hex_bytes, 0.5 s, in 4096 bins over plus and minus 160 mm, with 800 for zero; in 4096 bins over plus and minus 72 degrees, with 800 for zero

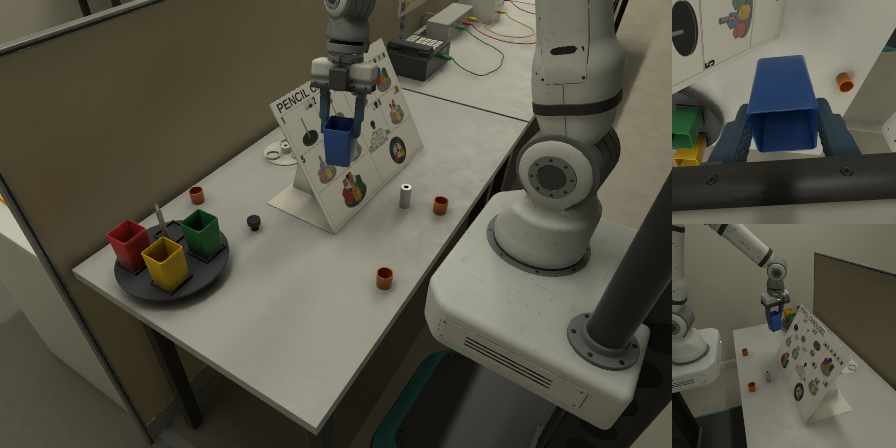R 6 459 793, -7 96 -26, 96 -1 -29, 51. Base. Camera 703, 0 66 75, 100 1 0

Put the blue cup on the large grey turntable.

4823507E782180089D972800800800
